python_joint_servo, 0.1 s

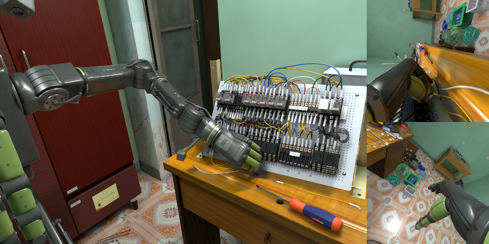R joints 116 11 -90 84 -100 87 -107, 521 32 295, 0 0 -100, 100 0 0, 96, tips 15 -12 123, 21 106 124, 4 106 125, -13 107 122, -28 104 102. L joints -41 84 18 105 15 -26 21, 471 549 25, 40 59 -70, -88 46 -11, 0, tips 21 -44 80, 18 -45 123, 6 -44 75, -10 -41 66, -22 -39 60. Torso joints 295. Camera 767 27 425, -68 63 -38, 71 69 -12
right.servo_j([2.030, 0.191, -1.565, 1.462, -1.749, 1.522, -1.865])
right.gripper.move(0.096)
right.move_thumb(0.015, -0.012, 0.123)
right.move_index(0.021, 0.106, 0.124)
right.move_middle(0.004, 0.106, 0.125)
right.move_ring(-0.013, 0.107, 0.122)
right.move_little(-0.028, 0.104, 0.102)
left.servo_j([-0.707, 1.464, 0.313, 1.831, 0.259, -0.454, 0.374])
left.gripper.move(0.000)
left.move_thumb(0.021, -0.044, 0.080)
left.move_index(0.018, -0.045, 0.123)
left.move_middle(0.006, -0.044, 0.075)
left.move_ring(-0.010, -0.041, 0.066)
left.move_little(-0.022, -0.039, 0.060)
torso.move(0.295)

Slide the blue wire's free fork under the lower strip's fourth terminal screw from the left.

left.servo_j([-0.689, 1.466, 0.292, 1.838, 0.243, -0.475, 0.400])
left.move_index(0.017, -0.052, 0.125)
